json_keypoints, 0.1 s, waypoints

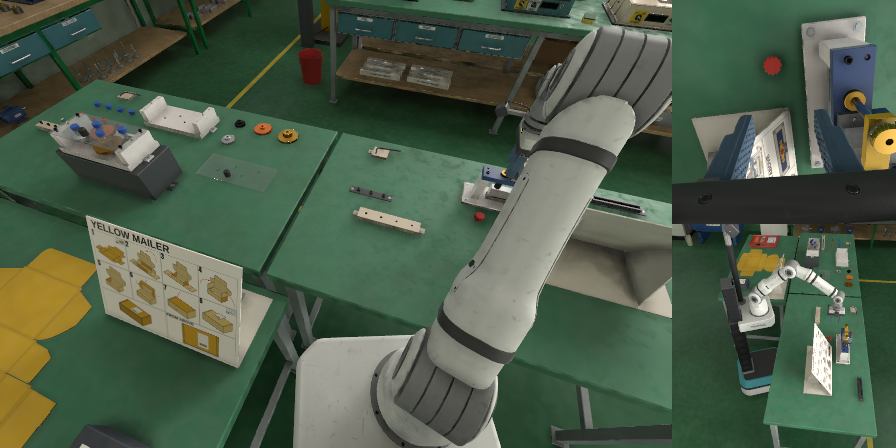R 578 -347 220, 0 -1 -100, 92 -39 0, 48. Base. Head -2 53. Camera -2 147 764, 60 -2 -80, -4 -100 0
{"arm": {"points": [578.2, -346.1, 339.8, 547.2, -333.8, 219.7, 609.6, -360.2, 220.0]}, "base": [0.0, 0.0, 0.000], "head": [-0.036, 0.932]}

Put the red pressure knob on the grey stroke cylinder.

{"arm": {"points": [573.1, -344.1, 306.6, 539.8, -346.0, 186.5, 607.4, -343.6, 186.7]}, "base": [0.5, 0.0, -0.001], "head": [-0.019, 0.935]}
